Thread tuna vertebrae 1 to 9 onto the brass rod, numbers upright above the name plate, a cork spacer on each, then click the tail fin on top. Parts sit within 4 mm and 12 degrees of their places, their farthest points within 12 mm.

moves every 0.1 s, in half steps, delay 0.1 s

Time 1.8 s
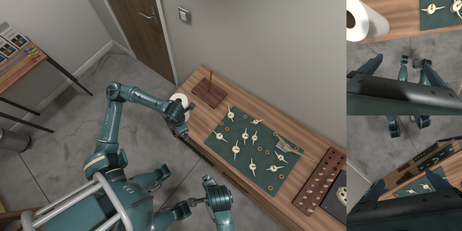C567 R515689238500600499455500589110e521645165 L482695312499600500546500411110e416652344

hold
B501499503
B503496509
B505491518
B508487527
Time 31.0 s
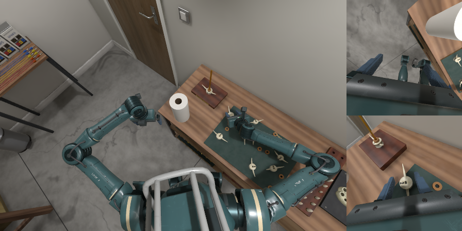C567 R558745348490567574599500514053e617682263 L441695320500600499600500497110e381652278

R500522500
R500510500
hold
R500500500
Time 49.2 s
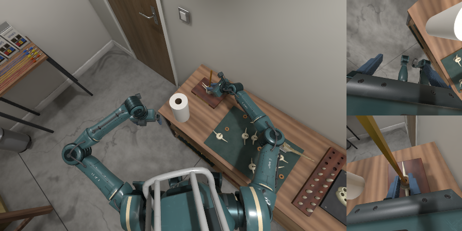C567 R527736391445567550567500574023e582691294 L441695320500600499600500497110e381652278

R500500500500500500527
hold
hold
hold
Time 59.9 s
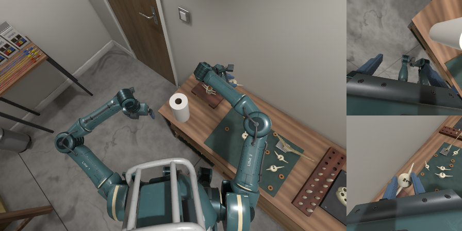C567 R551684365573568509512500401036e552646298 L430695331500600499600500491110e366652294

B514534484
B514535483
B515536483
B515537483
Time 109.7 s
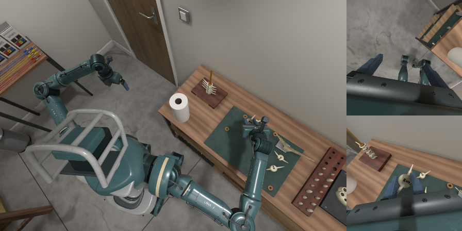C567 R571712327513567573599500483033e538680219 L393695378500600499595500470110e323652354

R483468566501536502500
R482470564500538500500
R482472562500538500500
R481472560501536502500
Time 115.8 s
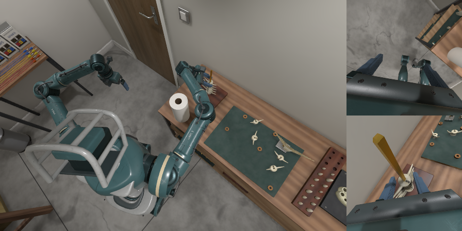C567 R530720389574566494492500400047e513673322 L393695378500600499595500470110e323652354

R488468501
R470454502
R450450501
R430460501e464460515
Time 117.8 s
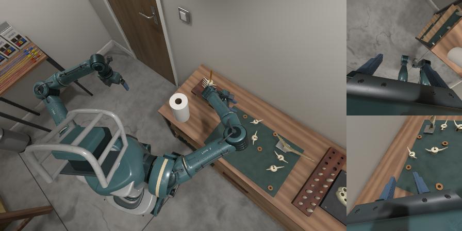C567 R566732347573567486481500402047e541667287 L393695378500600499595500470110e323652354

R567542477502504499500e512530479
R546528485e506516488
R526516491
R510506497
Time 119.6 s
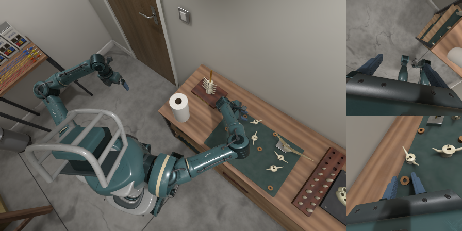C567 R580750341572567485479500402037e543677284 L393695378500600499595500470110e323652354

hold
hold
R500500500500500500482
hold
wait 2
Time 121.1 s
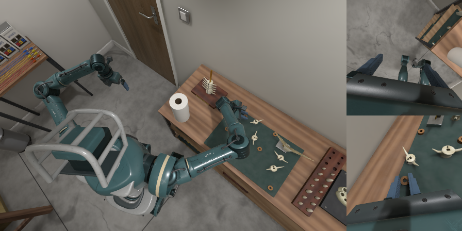C567 R580748341572567485479500402023e544676283 L393695378500600499595500470110e323652354

R489438513500496500500
R477424526500492500500
R465420540500488500500
R457420550499486498500
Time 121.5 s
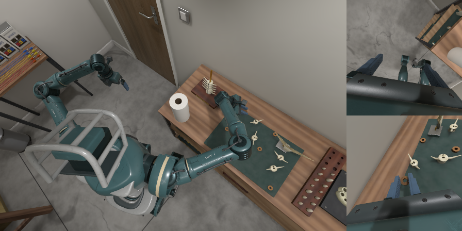C567 R575732347573568489485501401023e544670283 L393695378500600499595500470110e323652354

R455420551499484498500
R454422550500484500500e484460526
R452426554500484500500e482464527
R452426556500484500500e479468532
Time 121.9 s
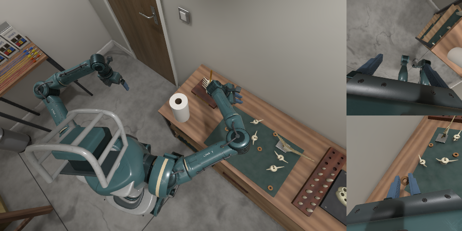C567 R565715358574567498497500400023e540663288 L393695378500600499595500470110e323652354

R450430558500482500500
R446434558500482500500
R444436562500482500500
R443440565500480500500
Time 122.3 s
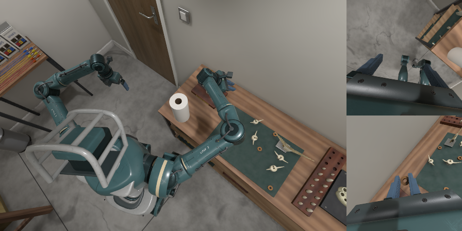C567 R553700371573568508510500401023e534656296 L393695378500600499595500470110e323652354

R441442566502480499500
R441448566502480499500
R444452562500480500500
R454462552500484500500
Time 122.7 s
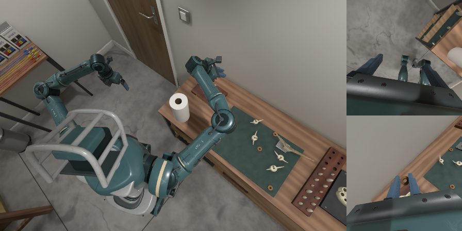C567 R540688386571568519525500403023e526652305 L393695378500600499595500470110e323652354

R468474535500488500500
R484486519
R495496506
hold
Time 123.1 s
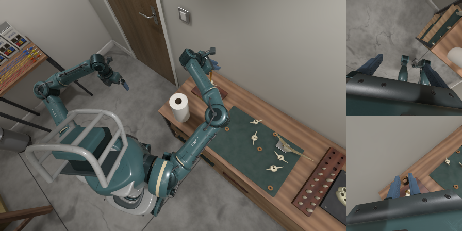C567 R536685391570568522530500405023e522650308 L393695378500600499595500470110e323652354

hold
hold
R500500500
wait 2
R493502497
R480504497
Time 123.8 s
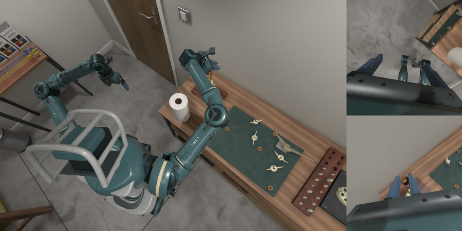C567 R536685391570568522530500405023e522650308 L393695378500600499595500470110e323652354

R472506495
R474510494
R482512496
R492512499
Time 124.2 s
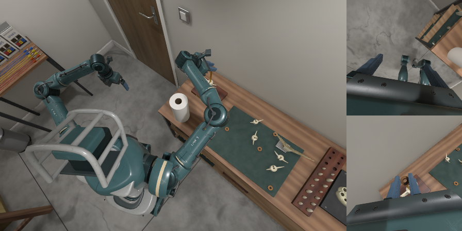C567 R530687390570568523530500405023e522651309 L393695378500600499595500470110e323652354

R497514500
R500514500
R502524499
R500540500
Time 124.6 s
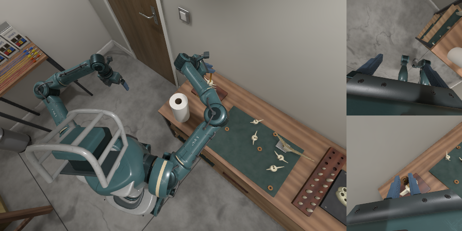C567 R530690390570568522530500405023e522652309 L393695378500600499595500470110e323652354

R501564502
R501586502
R500592500
R500580500
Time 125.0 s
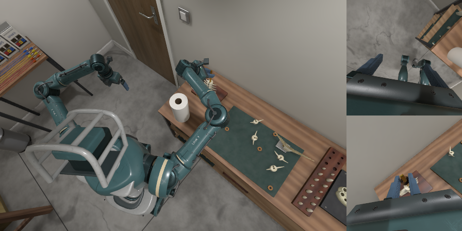C567 R530705390570567522530500405023e524660311 L393695378500600499595500470110e323652354

R497558500
R497536500
R500520500
hold
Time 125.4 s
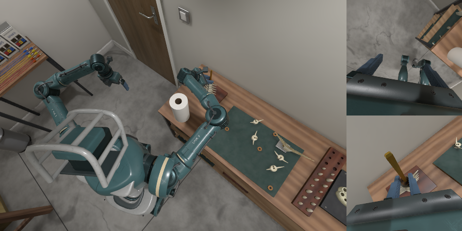C567 R529716390570567522530500405023e524664312 L393695378500600499595500470110e323652354

R500502500
hold
hold
R500502500500500500523
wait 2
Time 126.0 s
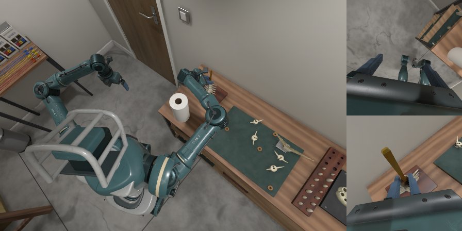C567 R530717390571567523530500405028e524664312 L393695378500600499595500470110e323652354

hold
hold
hold
R497492500
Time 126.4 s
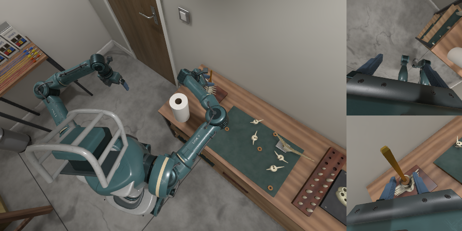C567 R530717390571567523530500405046e524664312 L393695378500600499595500470110e323652354

R494478499
R477466492
R448460483
R434464469
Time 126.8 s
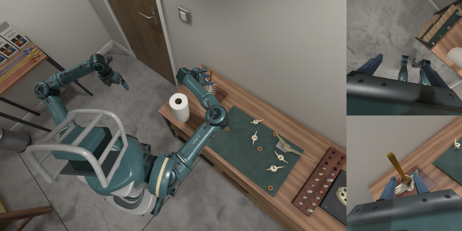C567 R526712388570567523530500405046e523661312 L393695378500600499595500470110e323652354

R439474452500504500500
R474486435498508501500
R522498421498512501500
R558508412500514500500e552496439
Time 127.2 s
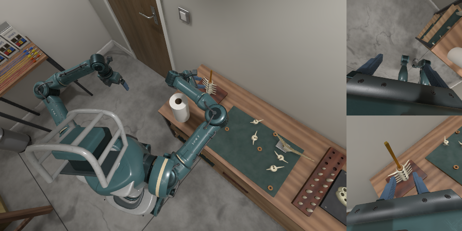C567 R516706377571567521527500404046e527659307 L393695379500600499595500470110e323652354

R570512411500516500500
R570510411498516501500
R571510413497516500500
R571510413499516498500
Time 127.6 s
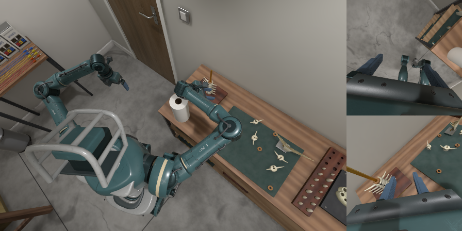C567 R531709357573567512516500401046e538660291 L393695378500600499595500470110e323652354

R571512413500516500500
R569514414498514501500
R567516415498514501500
R567518415500514500500e518522408
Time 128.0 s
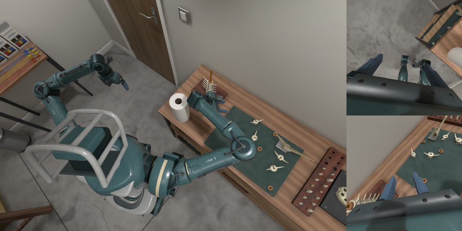C567 R547711338574568504505500400046e546665271 L393695378500600499595500470110e323652354

R567520415499514498500
R567522415499516498500
R567524415500516500500
R566526416500514500500
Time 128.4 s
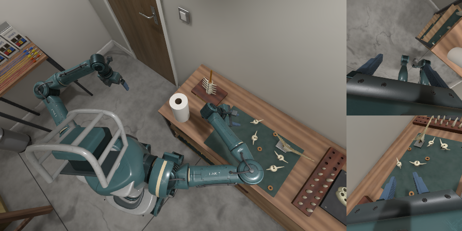C567 R562716319574567495494500400046e548672250 L393695378500600499595500470110e323652354

R564530418500514500500
R565532419500514500500
R565532419499514498500
R564534418499514498500
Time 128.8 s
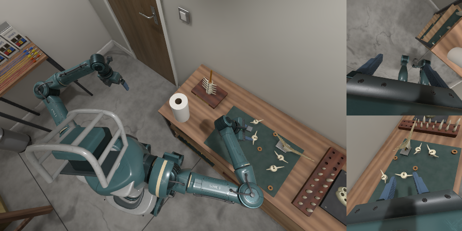C567 R576723301573567487483500401046e544680232 L393695378500600499595500470110e323652354

R564536418500514500500
R565536419502514499500e471526442
R564536420502512499500e471526449
R562534422500512500500e475514459
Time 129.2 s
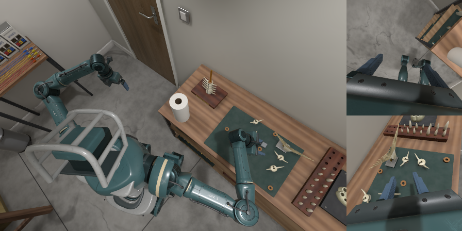C567 R591731283571567480473500404046e538685219 L393695378500600499595500470110e323652354

R560532423500514500500e480510468
R549528438500512500500e487508482
R533520460e492504489
R518510477499504498500e495502493
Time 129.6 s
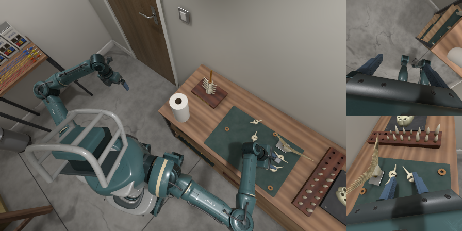C567 R602737267569567474465500407046e535687214 L393695378500600499595500470110e323652354

hold
hold
hold
hold
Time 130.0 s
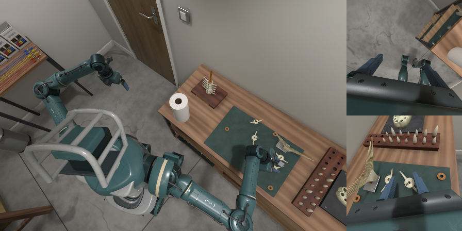C567 R604738265569567472463499407046e535687214 L393695378500600499595500470110e323652355

R500500500
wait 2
R498510494e498490494
R496524488501502502500e499486496
R496536488e502486499
R499542491e506490508
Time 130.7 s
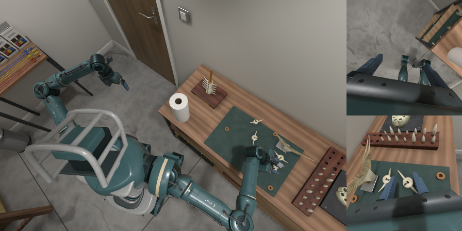C567 R604741264569567472463500407046e535684214 L393695378500600499595500470110e323652354

R499536496e508492511
R500522500e508490511
R500510500e505496507
R500502500e502498503
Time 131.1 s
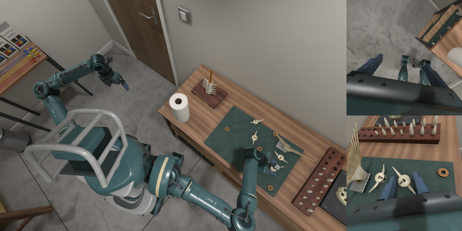C567 R603748263569567472463500407046e537683216 L393695378500600499595500470110e323652354

hold
hold
hold
R498500501500500500483
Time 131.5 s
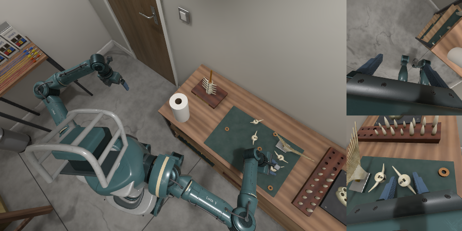C567 R603748263569567472463500407046e537683216 L393695378500600499595500470110e323652354

R498498501
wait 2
R500500500500500500495
R500498500
R500486500
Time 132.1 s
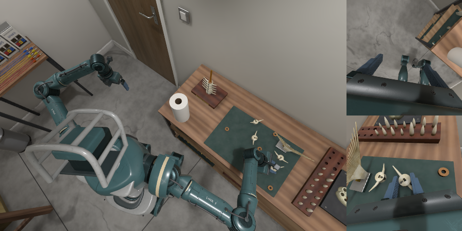C567 R603748263569567472463500407031e537683216 L393695378500600499595500470110e323652354

R500470503
R493450517500492500500
R484438536500484500500
R473440556499474498500
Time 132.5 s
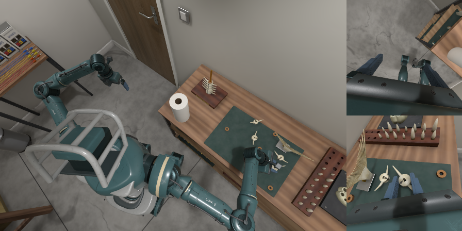C567 R602740266570567475467500406031e535682213 L393695378500600499595500470110e323652354

R465450572500466497500
R461454577500464500500
R462454578500464500500e503506505
R461454579500464500500
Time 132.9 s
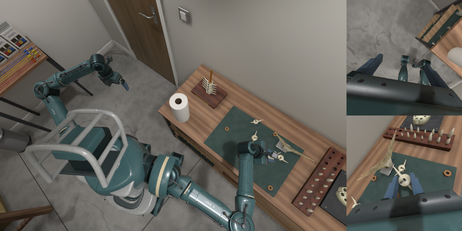C567 R594728281574567493491500400031e535682214 L393695378500600499595500470110e323652354

R461454579500464500500
R461454579502464499500
R460454578502464499500
R460454578500464500500
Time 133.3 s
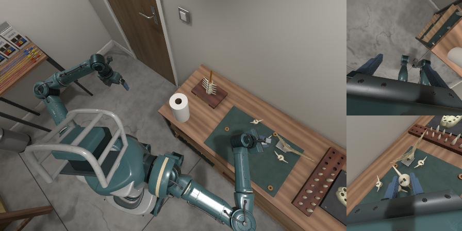C567 R586718299573567514518500402031e538682218 L393695378500600499595500470110e323652354

R460454578500462500500
R460456578500462500500
R458458576500464500500
R457458577502464499500
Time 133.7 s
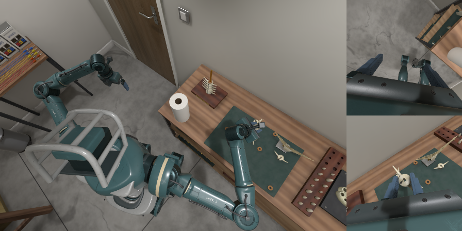C567 R577708316566567533545500411031e542680225 L393695378500600499595500470110e323652354

R457458577502464499500
R457460577500464500500
R456462576500464500500
R457462575500464500500
